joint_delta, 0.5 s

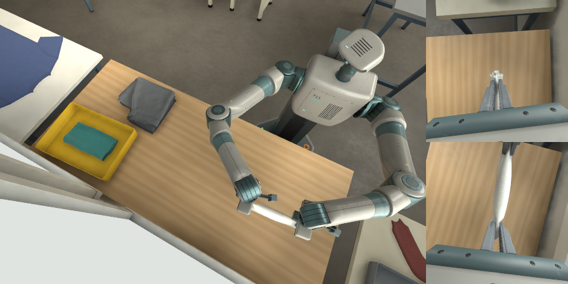R joints 97 28 -77 74 100 -100 -44, 701 -155 1025, -3 19 -98, 100 5 -2, 11. L joints 108 9 -98 65 103 -103 148, 691 60 1027, -3 19 -98, 100 6 -2, 10. Torso joints 609. Base. Camera 879 -259 1986, -35 -15 -92, -42 91 1

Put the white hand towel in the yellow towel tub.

R500500500499500499497495 L500499500499500499502496 B502446498
